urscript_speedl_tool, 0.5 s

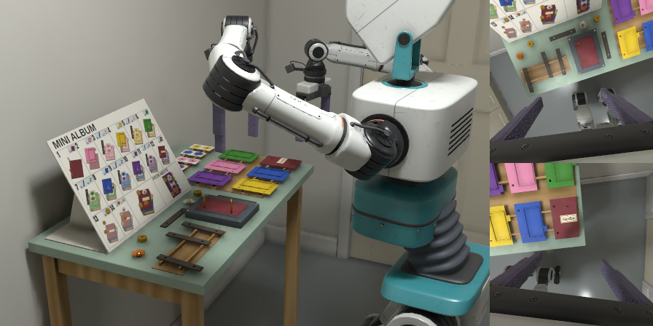R 214 612 1853, 0 100 1, 62 0 78, 128. L -16 480 1396, 0 100 0, 55 0 83, 128. Base. Camera 728, 0 36 93, 100 0 0

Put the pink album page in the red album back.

speedl(in_tool([0.000, 0.000, 0.000, 0.00, 0.00, 0.00]), a=5) # right
rq_move(0) # right
speedl(in_tool([0.000, -0.001, 0.000, 0.00, 0.00, 0.00]), a=5) # left
rq_move(0) # left
set_base([0.252, 0.027, 0.414])
